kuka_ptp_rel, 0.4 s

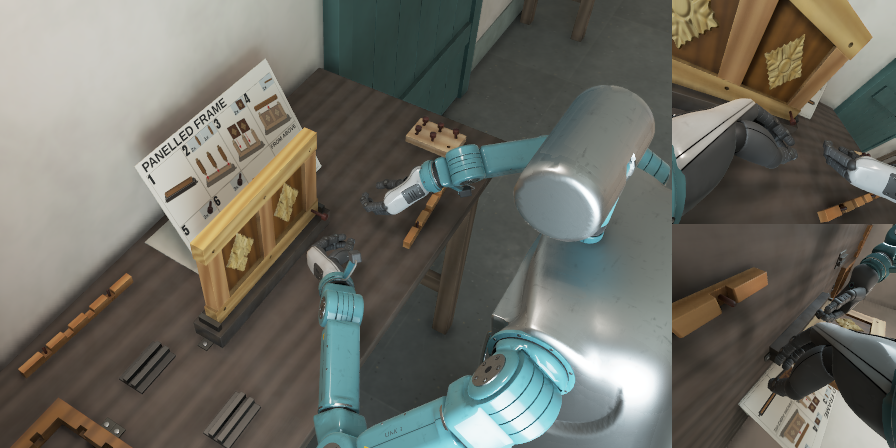R joints 34 52 -44 123 24 -47 -46, 541 -213 76, 84 -26 -49, 16 96 -23, 23, tips 15 28 124, 24 66 125, 6 66 125. L joints 45 27 -60 102 29 -29 105, 518 -55 86, 0 -95 -30, -98 -6 21, 4, tips 15 -37 125, 21 -56 125, 4 -56 125. Torso joints 261. Base. Camera 25 758 1239, 35 -55 -76, -85 -53 0

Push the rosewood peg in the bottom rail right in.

R: PTP_REL {A1 0.61, A2 8.11, A3 5.73, A4 -2.96, A5 15.52, A6 1.29, A7 5.80}
R: GRIP(24.2)
L: PTP_REL {A1 0.93, A2 -15.85, A3 -1.12, A4 -14.98, A5 -6.83, A6 1.01, A7 -0.26}
L: GRIP(4.0)
